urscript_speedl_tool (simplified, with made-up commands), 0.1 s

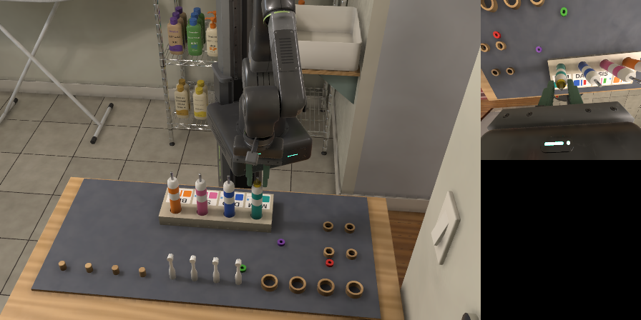R 37 864 925, 0 100 0, -99 0 11, 26. Base. Camera 1026, 0 65 76, 100 0 0

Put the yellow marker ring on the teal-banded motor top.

speedl(in_tool([0.000, 0.000, 0.000, 0.00, 0.00, 0.00]), a=5)
rq_move(166)
set_base([0.000, 0.000, 0.00])
